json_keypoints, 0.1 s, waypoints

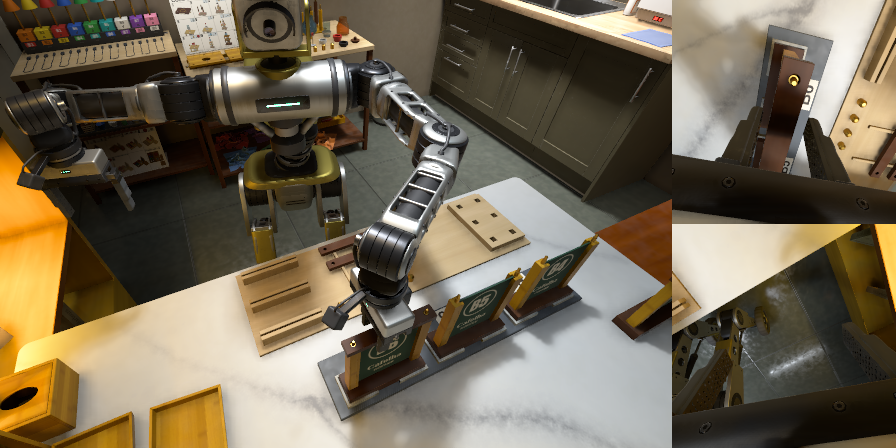R 249 -400 1032, 0 0 -100, 0 -100 0, 110. L 581 108 967, 0 0 -100, -97 -25 0, 42. Base. Camera 854 4 1512, -70 10 -71, 16 99 -1
{"right": {"points": [249.5, -400.5, 1152.4, 249.5, -335.5, 1032.4, 249.4, -465.5, 1032.4]}, "left": {"points": [581.1, 107.9, 1086.7, 551.1, 99.7, 966.7, 610.9, 115.4, 966.6]}, "base": [0.0, 0.0, 0.000]}

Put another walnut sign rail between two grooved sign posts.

{"right": {"points": [249.9, -400.0, 1152.5, 249.9, -335.0, 1032.5, 249.8, -465.0, 1032.5]}, "left": {"points": [575.4, 108.8, 1100.9, 545.9, 100.3, 980.8, 605.5, 116.6, 980.9]}, "base": [-0.5, 0.1, 0.000]}
